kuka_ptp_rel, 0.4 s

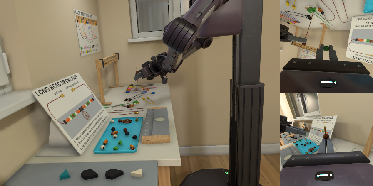R joints -21 46 -17 101 -7 33 -151, 457 -174 201, 71 71 0, 71 -71 0, 4. L joints 48 42 -106 117 33 -38 57, 443 -30 214, 72 -54 -42, 54 83 -13, 17. Torso joints 836. Base. Camera 305 1141 417, 11 -96 -24, -99 -9 -8

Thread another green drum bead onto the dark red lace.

R: PTP_REL {A1 -0.05, A2 0.04, A3 0.05, A4 0.12, A5 0.01, A6 -0.08, A7 0.04}
R: GRIP(0.0)
L: PTP_REL {A1 -1.91, A2 -16.25, A3 -2.25, A4 -10.78, A5 14.63, A6 10.75, A7 -13.92}
L: GRIP(9.5)
